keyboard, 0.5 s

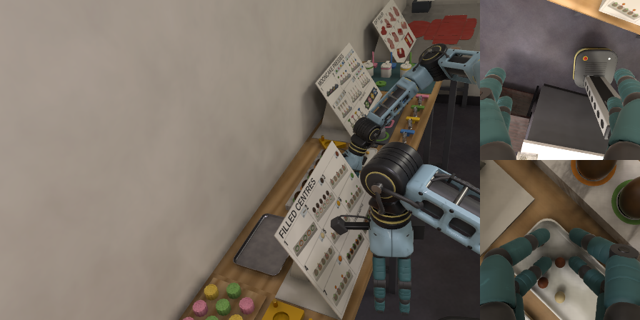R 173 944 1135, -49 86 -13, -25 0 97, 19, tips 19 -18 131, 19 18 131, -19 18 131, -19 -18 131. L 145 598 464, 0 100 0, 23 0 97, 112, tips 19 66 131, 19 -66 131, -19 -66 131, -19 66 131. Base. Camera 1823, -11 56 82, 98 19 0

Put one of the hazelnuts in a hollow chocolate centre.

R> x9 thumb 0 5 0 index 0 -4 0 middle 0 -6 1 ring 0 4 0
